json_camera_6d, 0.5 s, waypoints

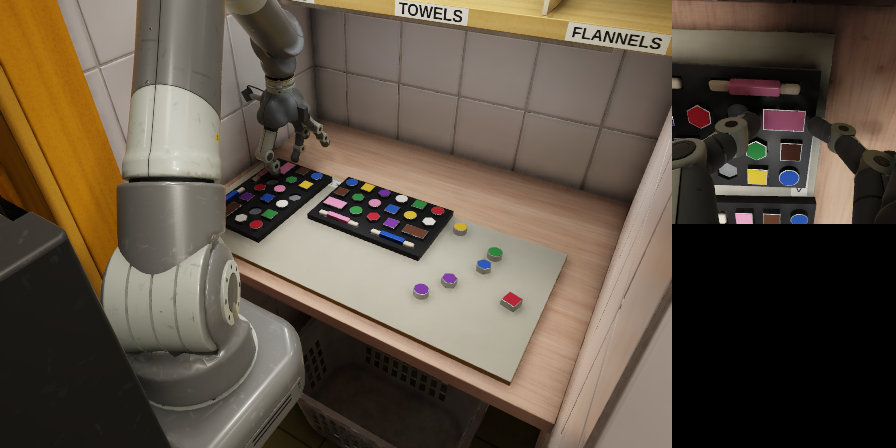R -115 -144 1139, -1 76 65, 57 -53 63, 47, tips 0 -36 176, 30 113 166, 0 34 178, -30 113 166. Camera 647, -4 -78 -63
{"arm": {"position": [-0.115, -0.144, 1.139], "rotation": [-0.819, -0.380, 0.430, 0.574, -0.529, 0.626], "gripper": 0.047, "thumb": [0.000, -0.036, 0.176], "index": [0.030, 0.113, 0.166], "middle": [0.000, 0.034, 0.178], "ring": [-0.030, 0.113, 0.166]}}

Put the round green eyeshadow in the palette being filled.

{"arm": {"position": [-0.082, -0.146, 1.105], "rotation": [-0.764, -0.420, 0.490, 0.645, -0.497, 0.580], "gripper": 0.034, "thumb": [0.000, -0.028, 0.175], "index": [0.030, 0.123, 0.159], "middle": [0.000, 0.026, 0.177], "ring": [-0.030, 0.122, 0.158]}}
